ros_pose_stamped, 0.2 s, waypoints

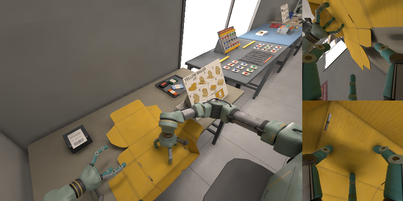R 481 -18 17, 0 1 -100, 6 100 1, 107, tips 0 -62 147, 54 34 146, -52 30 147. L 584 240 102, 21 -91 -35, 12 37 -92, 121, tips 0 68 147, 59 -34 146, -59 -34 147. Base. Camera 215 281 703, 60 -49 -64, -67 -74 -6
right_pose: {position: {x: 0.4805, y: -0.0182, z: 0.0169}, orientation: {x: 0.028, y: 1.000, z: 0.004, w: 0.002}}
right_gripper: {position: 0.1073}
right_thumb: {thumb_x: 0.0000, thumb_y: -0.0616, thumb_z: 0.1469}
right_index: {index_x: 0.0539, index_y: 0.0336, index_z: 0.1463}
right_middle: {middle_x: -0.0521, middle_y: 0.0295, middle_z: 0.1466}
left_pose: {position: {x: 0.5842, y: 0.2401, z: 0.1023}, orientation: {x: -0.012, y: 0.820, z: -0.559, w: 0.123}}
left_gripper: {position: 0.1207}
left_thumb: {thumb_x: 0.0000, thumb_y: 0.0683, thumb_z: 0.1468}
left_index: {index_x: 0.0589, index_y: -0.0344, index_z: 0.1463}
left_middle: {middle_x: -0.0595, middle_y: -0.0340, middle_z: 0.1466}
base: {forward: 0.0000, left: 0.0000, turn_left: 0.000}

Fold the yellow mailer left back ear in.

right_pose: {position: {x: 0.4798, y: -0.0177, z: 0.0050}, orientation: {x: 0.026, y: 1.000, z: 0.000, w: 0.001}}
right_gripper: {position: 0.1109}
right_thumb: {thumb_x: 0.0000, thumb_y: -0.0614, thumb_z: 0.1464}
right_index: {index_x: 0.0528, index_y: 0.0366, index_z: 0.1473}
right_middle: {middle_x: -0.0548, middle_y: 0.0342, middle_z: 0.1467}
left_pose: {position: {x: 0.6143, y: 0.2316, z: 0.0845}, orientation: {x: -0.009, y: 0.780, z: -0.611, w: 0.139}}
left_thumb: {thumb_x: 0.0000, thumb_y: 0.0684, thumb_z: 0.1468}
left_index: {index_x: 0.0591, index_y: -0.0347, index_z: 0.1463}
left_middle: {middle_x: -0.0591, middle_y: -0.0343, middle_z: 0.1465}
